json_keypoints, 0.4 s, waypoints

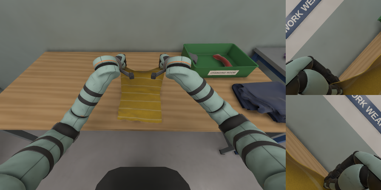R 607 -93 197, 44 4 -90, 90 6 44, 0, tips 14 37 105, 18 43 106, 6 40 106. L 608 95 198, 44 -3 -90, -89 6 -44, 0, tips 12 -35 105, 18 -43 106, 5 -39 105. Base. Head 0 43. Camera 152 0 542, 62 0 -78, 0 -100 0
{"right": {"points": [554.2, -97.8, 305.1, 597.8, -94.1, 192.9, 615.7, -92.9, 201.6], "thumb": [14.2, 36.6, 104.6], "index": [17.5, 42.8, 105.7], "middle": [5.6, 40.2, 106.0]}, "left": {"points": [554.7, 99.0, 305.4, 598.6, 95.5, 193.3, 616.5, 94.2, 202.1], "thumb": [12.4, -34.7, 104.9], "index": [18.4, -42.8, 105.7], "middle": [5.1, -39.2, 104.9]}, "base": [0.0, 0.0, 0.000], "head": [-0.001, 0.752]}

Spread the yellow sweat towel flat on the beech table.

{"right": {"points": [525.1, -97.7, 304.6, 568.9, -94.1, 192.5, 586.8, -92.8, 201.3], "thumb": [16.3, 61.3, 91.7], "index": [15.6, 25.2, 96.8], "middle": [4.0, 30.9, 100.5]}, "left": {"points": [524.2, 98.9, 304.7, 569.2, 95.6, 193.0, 587.1, 94.3, 202.1], "thumb": [15.9, -60.9, 92.4], "index": [16.1, -25.0, 97.4], "middle": [4.4, -31.9, 100.3]}, "base": [27.2, 0.0, 0.000]}
